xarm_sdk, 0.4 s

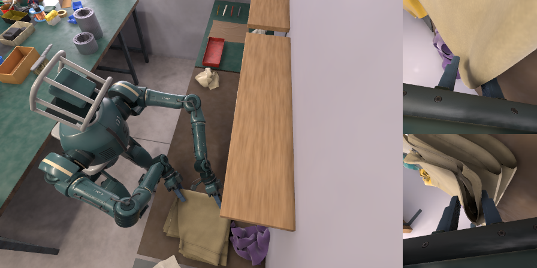R 473 -41 849, 75 -36 -56, -20 68 -71, 34. L 648 10 847, 68 -43 -60, -20 68 -71, 34. Base. Camera 681 -281 1929, -23 48 -85, 90 43 0
right.set_servo_cartesian([472.6, -41.2, 849.2, -128.3, 26.0, -134.9])
right.set_gripper_position(262)
left.set_servo_cartesian([647.6, 9.5, 846.9, -130.4, 21.9, -139.8])
left.set_gripper_position(266)
base.move(0.0, 0.0, 0.0)

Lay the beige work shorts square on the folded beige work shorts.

right.set_servo_cartesian([457.6, -7.6, 857.3, -128.3, 26.0, -134.9])
left.set_servo_cartesian([633.2, 42.8, 855.7, -130.4, 21.9, -139.7])
base.move(0.0, 0.1, 0.0)
